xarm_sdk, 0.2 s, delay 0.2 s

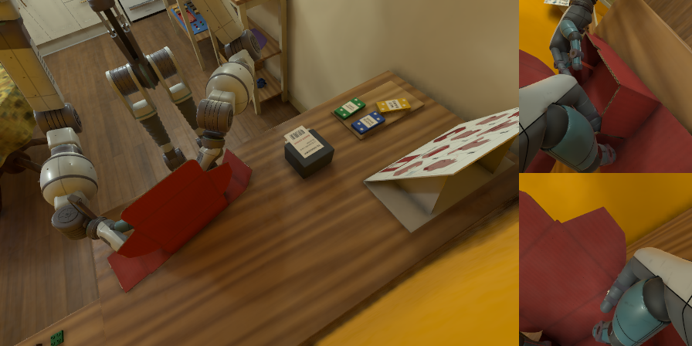R 587 -162 66, 9 95 -29, 100 -8 5, 6, tips 21 39 154, 24 77 155, 8 53 94. L 554 20 27, 38 8 -92, -21 98 0, 0, tips 19 -44 154, 25 -65 154, 9 -57 75. Base. Camera 952 35 688, -49 18 -85, 50 86 -11
right.set_servo_cartesian([587.0, -161.6, 66.3, 170.9, -73.2, 94.3])
right.set_gripper_position(41)
right.move_thumb(21.4, 39.1, 153.7)
right.move_index(23.7, 77.1, 155.3)
right.move_middle(8.3, 53.3, 93.7)
left.set_servo_cartesian([554.4, 20.4, 26.7, 179.8, 22.6, -168.2])
left.set_gripper_position(0)
left.move_thumb(19.5, -44.1, 153.8)
left.move_index(25.1, -65.4, 153.9)
left.move_middle(8.6, -57.3, 75.2)
base.move(0.0, 0.0, 0.0)

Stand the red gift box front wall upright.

right.set_servo_cartesian([588.1, -158.1, 58.5, 172.8, -74.5, 92.3])
right.set_gripper_position(57)
right.move_thumb(19.3, 38.5, 153.7)
right.move_index(21.9, 81.0, 155.9)
right.move_middle(8.2, 53.7, 95.8)
left.set_servo_cartesian([549.7, 21.3, 53.4, 180.3, 22.3, -168.1])
left.set_gripper_position(32)
left.move_thumb(21.0, -38.5, 152.8)
left.move_index(23.6, -74.7, 153.9)
left.move_middle(8.6, -55.8, 81.5)
base.move(-0.1, 0.3, 0.0)
